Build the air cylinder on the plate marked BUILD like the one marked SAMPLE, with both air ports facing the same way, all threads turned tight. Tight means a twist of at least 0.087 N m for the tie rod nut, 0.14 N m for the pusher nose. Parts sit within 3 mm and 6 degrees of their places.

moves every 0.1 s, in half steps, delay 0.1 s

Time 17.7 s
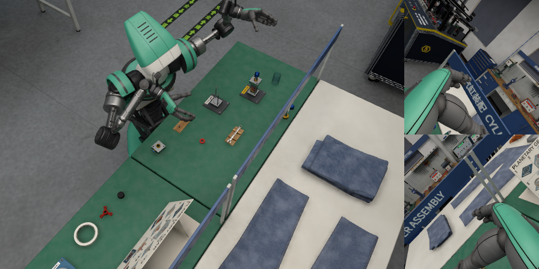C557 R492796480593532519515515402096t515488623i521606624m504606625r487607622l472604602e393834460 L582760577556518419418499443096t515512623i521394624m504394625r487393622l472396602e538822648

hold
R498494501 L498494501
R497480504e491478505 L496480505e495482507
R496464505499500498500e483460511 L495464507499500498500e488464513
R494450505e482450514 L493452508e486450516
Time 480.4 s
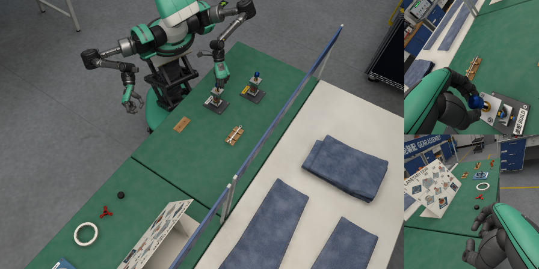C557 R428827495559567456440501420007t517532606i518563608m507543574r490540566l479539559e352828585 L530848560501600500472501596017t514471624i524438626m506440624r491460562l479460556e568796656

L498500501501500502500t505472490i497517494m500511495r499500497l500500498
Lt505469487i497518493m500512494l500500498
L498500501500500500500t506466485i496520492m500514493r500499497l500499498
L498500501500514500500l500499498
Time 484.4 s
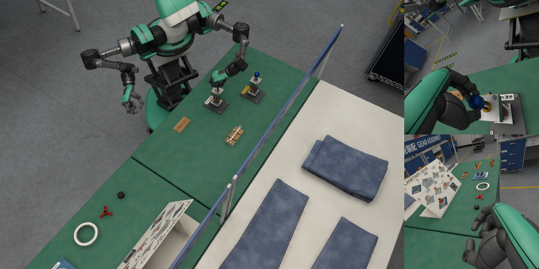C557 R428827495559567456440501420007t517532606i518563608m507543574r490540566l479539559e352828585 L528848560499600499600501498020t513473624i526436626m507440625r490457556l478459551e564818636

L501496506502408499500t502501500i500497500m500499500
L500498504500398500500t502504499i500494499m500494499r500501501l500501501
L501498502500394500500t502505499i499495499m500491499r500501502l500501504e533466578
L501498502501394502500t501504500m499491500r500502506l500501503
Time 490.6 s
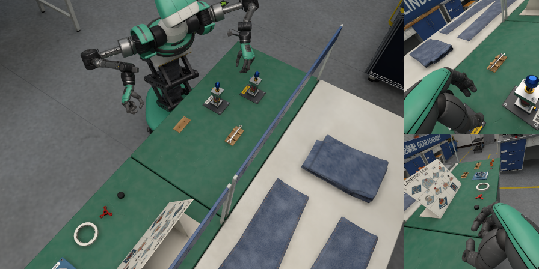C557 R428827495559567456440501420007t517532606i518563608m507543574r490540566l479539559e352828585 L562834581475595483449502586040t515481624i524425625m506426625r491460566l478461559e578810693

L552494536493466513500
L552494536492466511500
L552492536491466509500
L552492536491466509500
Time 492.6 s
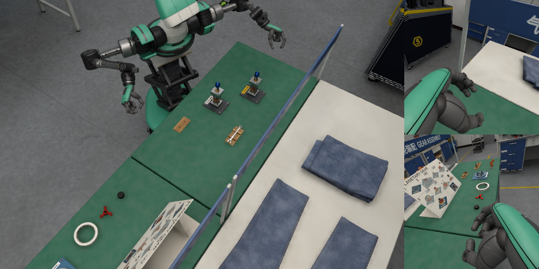C557 R428827495559567456440501420007t517532606i518563608m507543574r490540566l479539559e353829585 L615827616514568428402501482040t515481624i524425625m506426625r491460566l478461559e570832722

L508498507496494502500
hold
hold
hold
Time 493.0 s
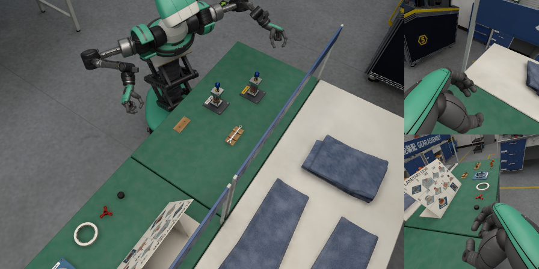C557 R428827495559567456440501420007t517532606i518563608m507543574r490540566l479539559e353828585 L617827618516567427403500478040t515481624i524425625m506426625r491460566l478461559e570833722

hold
hold
hold
hold
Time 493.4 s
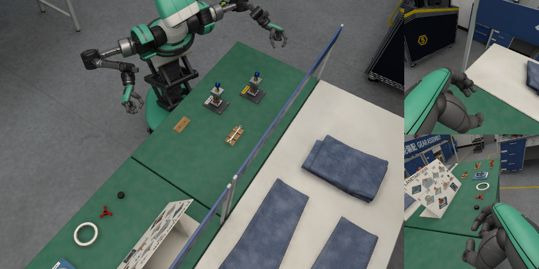C557 R428827495559567456440501420007t517532606i518563608m507543574r490540566l479539559e353828585 L617827618516567428403500478040t515481624i524425625m506426625r491460566l478461559e570833722

hold
hold
hold
hold
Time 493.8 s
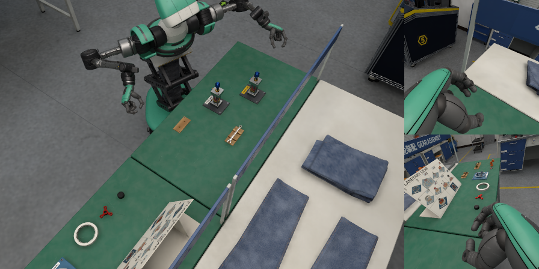C557 R428827495559567456440501420007t517532606i518563608m507543574r490540566l479539559e353828585 L617827618516567428402500478040t515481624i524425625m506426625r491460566l478461559e570833722

done
